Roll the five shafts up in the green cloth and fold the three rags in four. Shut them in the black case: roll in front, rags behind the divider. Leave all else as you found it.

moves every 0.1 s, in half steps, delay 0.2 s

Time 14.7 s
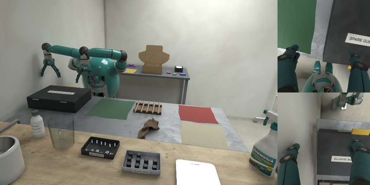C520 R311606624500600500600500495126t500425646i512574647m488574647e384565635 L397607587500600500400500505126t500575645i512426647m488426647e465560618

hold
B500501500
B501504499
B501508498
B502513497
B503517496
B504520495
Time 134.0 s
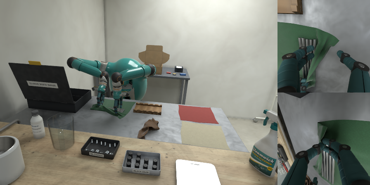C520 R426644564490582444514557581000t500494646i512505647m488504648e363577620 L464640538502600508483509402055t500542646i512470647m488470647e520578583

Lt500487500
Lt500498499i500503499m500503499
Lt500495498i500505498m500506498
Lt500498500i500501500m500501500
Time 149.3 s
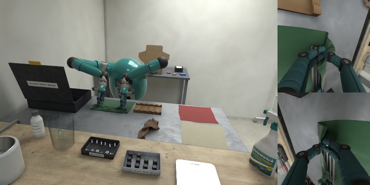C520 R426644564490582444514557581000t500494646i512505647m488504648e363577620 L470645556490582444486443419000t500507646i512497647m488495648e544564589

hold
hold
hold
hold
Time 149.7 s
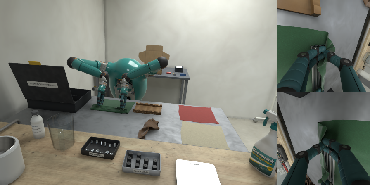C520 R426644564490582444514557581000t500494646i512505647m488504648e363577620 L470645556490582444486443419000t500507646i512497647m488495648e544564589

hold
hold
hold
hold
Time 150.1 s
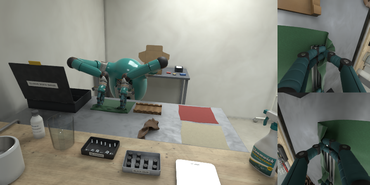C520 R426644564490582444514557581000t500494646i512505647m488504648e363577620 L470645556490582444486443419000t500507646i512497647m488495648e544564589

hold
hold
hold
hold
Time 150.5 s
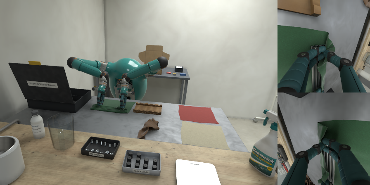C520 R426644564490582444514557581000t500494646i512505647m488504648e363577620 L470645556490582444486443419000t500507646i512497647m488495648e544564589

hold
hold
hold
hold
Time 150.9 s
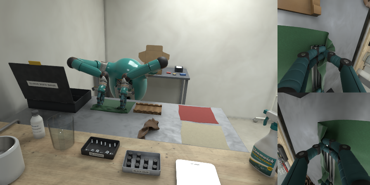C520 R426644564490582444514557581000t500494646i512505647m488504648e363577620 L470645556490582444486443419000t500507646i512497647m488495648e544564589

hold
hold
hold
hold
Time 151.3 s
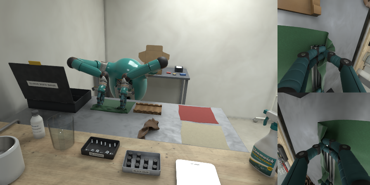C520 R426644564490582444514557581000t500494646i512505647m488504648e363577620 L470645556490582444486443419000t500507646i512497647m488495648e544564589

hold
hold
hold
hold
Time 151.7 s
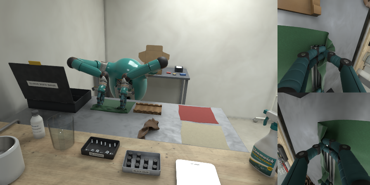C520 R426644564490582444514557581000t500494646i512505647m488504648e363577620 L470645556490582444486443419000t500506646i512497647m488495648e544564589

hold
hold
hold
R500500503 L503500500
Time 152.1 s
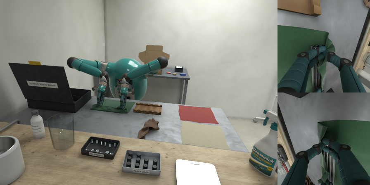C520 R426644564490582444514557581000t500494646i512505647m488504648e363577620 L470645556490582444486443419000t500506646i512497647m488495648e544564589

R501500504 L505500503
R501500507 L508500507
R502500509 L509500505
R502500509 L509500505e507494505
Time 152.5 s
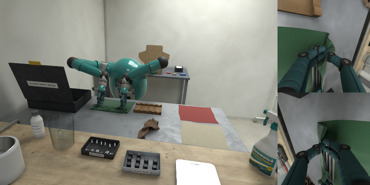C520 R426644565490582443514557581000t500494646i512505647m488504648e363577620 L471645556490582444486443419000t500506646i512497647m488495648e545564590

R501500507 L509500508e507494505
R499500508 L509500508e508496504
R500500510 L509500508
R500502510 L509500508
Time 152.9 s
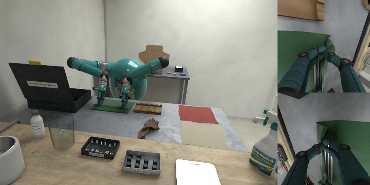C520 R426644567490582443514557581000t500494646i512505647m488504648e363577621 L473645558490582444486443419000t500506646i512497647m488495648e546564591

R500502510 L506500508
R500500510 L505500509
R501500512 L506500511
R501500512503500500500 L506500511
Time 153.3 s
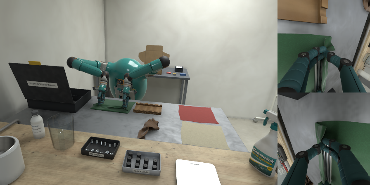C520 R426644569490582443514557581000t500494646i512505647m488504648e362577621 L475645560490582444486443419000t500506646i512499646m488495648e548563591

R501500512 L506500511503500500500
R501500512503500500500 L504502512
R501500512 L503502510503500500500
R501500512502500499500 L505502509
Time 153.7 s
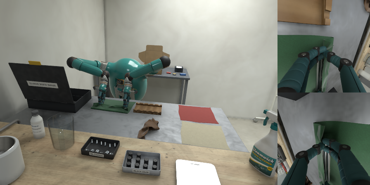C520 R427644571490583445514556582000t500494646i512505647m488504648e362577621 L476645562490583445486444418000t500506646i512499646m488495648e549563591

R500500510 L505500509502500499500
R500502510503500500500 L505500509502500499500
R501502507503500500500 L503500508
R501500504
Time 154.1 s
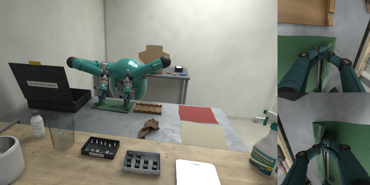C520 R427644573490583446514555582000t500494646i512505647m488504648e362577621 L477645564490583446485445418000t500506646i512499646m488495648e550563592

hold
hold
hold
hold
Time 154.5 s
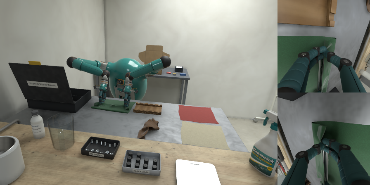C520 R427644574491584446514555583000t500494646i512505647m488504648e362576621 L477645565490584446485445418000t500506646i512499646m488495648e550563592

hold
hold
hold
hold
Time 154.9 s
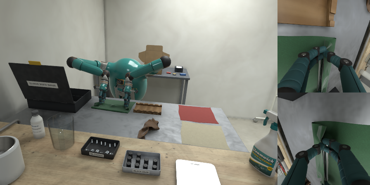C520 R427644574491584446514555583000t500494646i512505647m488504648e362576621 L477645565490584446485445418000t500506646i512499646m488495648e550563592

R499502498507500499500 L500502500507500499500
R499502498513500497500e500494503 L500502500516500498500
R499502498518500496500 L500502500518500496500
R499502498520500497500 L500502500518500496500
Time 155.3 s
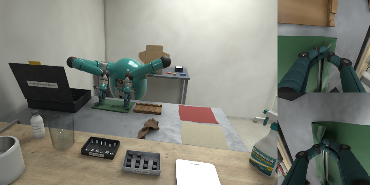C520 R427645574491586450515550585000t500494646i512505647m488504648e362576621 L477645565491587451485450415000t500506646i512499646m488495648e550563592

R500502497519500498500 L502504499518500496500e498496501
R502504499516500498500 L502504499516500498500
R500502500
L501500502
